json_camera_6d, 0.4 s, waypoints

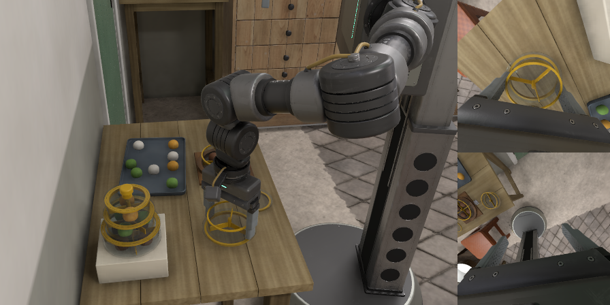R 107 -447 1328, -2 84 55, 9 -54 83, 110. L 2 142 949, -2 84 55, -80 -34 49, 93. Base. Camera 687, 2 -84 -55
{"right": {"position": [0.107, -0.447, 1.328], "rotation": [-0.996, -0.068, 0.060, 0.087, -0.545, 0.834], "gripper": 0.110}, "left": {"position": [0.002, 0.142, 0.949], "rotation": [-0.596, 0.429, -0.679, -0.803, -0.343, 0.487], "gripper": 0.093}, "base": [0.000, 0.000, 0.000]}

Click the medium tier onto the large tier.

{"right": {"position": [0.107, -0.447, 1.329], "rotation": [-0.996, -0.067, 0.060, 0.087, -0.544, 0.835], "gripper": 0.110}, "left": {"position": [-0.008, 0.031, 1.066], "rotation": [-0.438, 0.489, -0.754, -0.899, -0.257, 0.356], "gripper": 0.090}, "base": [0.000, 0.000, 0.000]}
